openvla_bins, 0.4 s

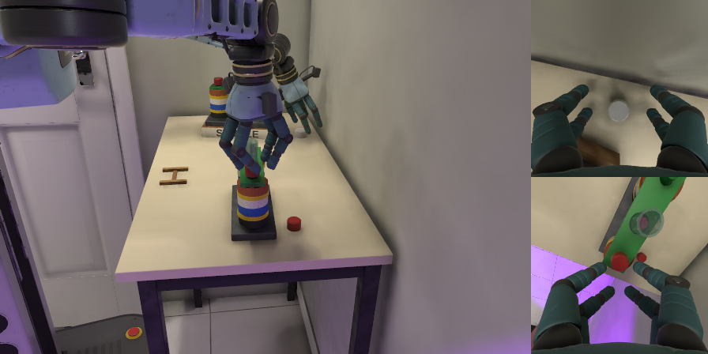R -13 -26 686, 4 89 45, 84 -27 47, 34, tips 18 -24 131, 19 26 131, -19 14 128, -19 -14 128. L 116 -161 1187, 41 76 51, 31 42 -86, 80, tips 19 48 131, 19 -49 131, -19 -48 131, -19 49 131. Base. Camera 424, 0 -90 -44

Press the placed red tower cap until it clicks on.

144 123 137 128 128 128 87 128 129 128 128 126 128 128 130 129 128 126 129 128 128 128 128 128 128 183 128 128 128 128 128 128 128 128 128 128 128 128 128 128 128
